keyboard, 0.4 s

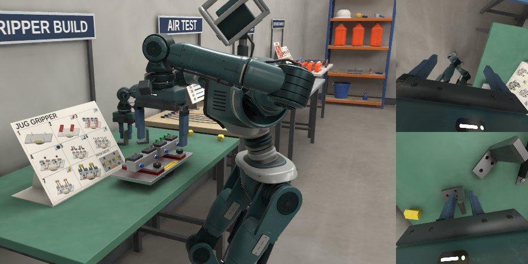R -352 535 1830, 0 100 -2, 94 -1 -33, 32. L -87 262 890, 0 100 0, -87 0 50, 110. Base. Camera 578, 0 27 96, 100 0 0

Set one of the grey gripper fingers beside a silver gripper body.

R> x32
